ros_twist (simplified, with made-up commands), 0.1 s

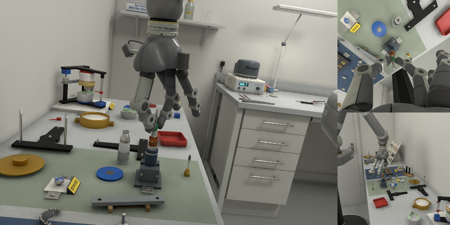R 480 -35 1007, -3 -7 -100, -34 -94 8, 8, tips 0 -18 176, 30 113 166, 0 13 178, -30 112 166. Camera 293 502 1181, 28 -92 -26, -94 -32 13

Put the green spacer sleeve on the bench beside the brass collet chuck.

twist: {linear: {x: -0.002, y: -0.001, z: 0.034}, angular: {x: 0.00, y: 0.00, z: 0.00}}
gripper: {position: 0.000}
thumb: {thumb_x: 0.000, thumb_y: 0.000, thumb_z: 0.000}
index: {index_x: 0.000, index_y: -0.012, index_z: 0.009}
middle: {middle_x: 0.000, middle_y: 0.000, middle_z: 0.000}
ring: {ring_x: 0.000, ring_y: -0.012, ring_z: 0.009}
